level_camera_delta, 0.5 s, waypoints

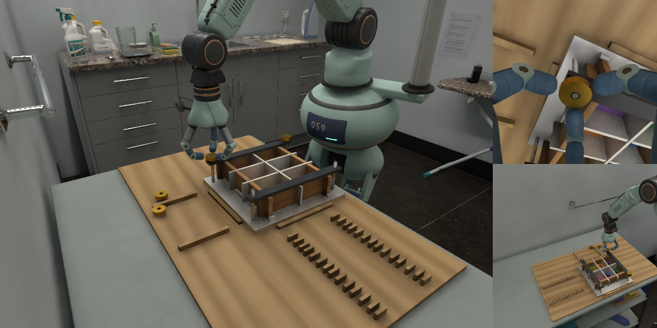R -89 350 709, 0 100 1, 90 0 43, 36, tips 0 -26 132, 23 13 131, -22 12 132. Base. Camera 446, 0 46 89, 100 1 0

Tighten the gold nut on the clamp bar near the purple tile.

R500509500500500500501t500500501i500500501m499501501 B500500500
